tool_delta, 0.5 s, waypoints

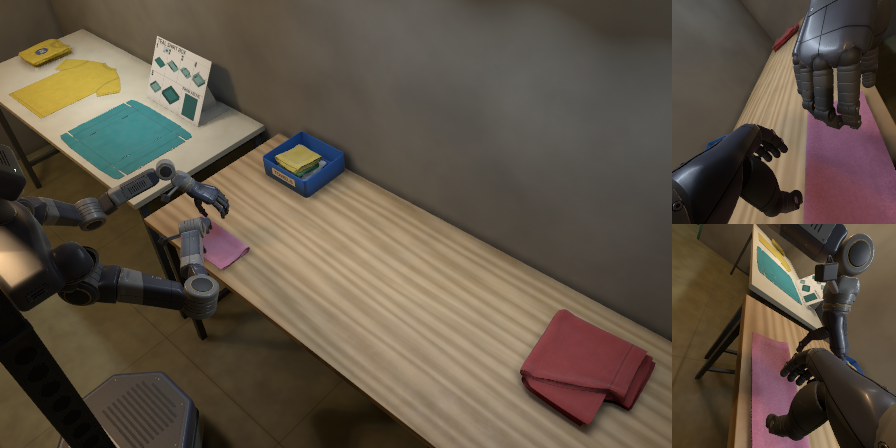R -548 1415 1404, 7 99 16, -31 -13 94, 57, tips 15 11 124, 21 82 125, 4 83 125, -12 83 121, -28 85 109. L -528 1420 1548, 14 99 7, -96 12 24, 57, tips 15 -10 124, 21 -82 125, 4 -83 125, -13 -83 122, -28 -85 110. Base. Camera 2305, -4 69 72, 100 6 0

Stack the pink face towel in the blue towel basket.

R514542546501493440499t500500500i500500500m500500500r500500500l500499500 L532478536497495550501t500500500i500500500m500501500r500500500l500501500 B500500500
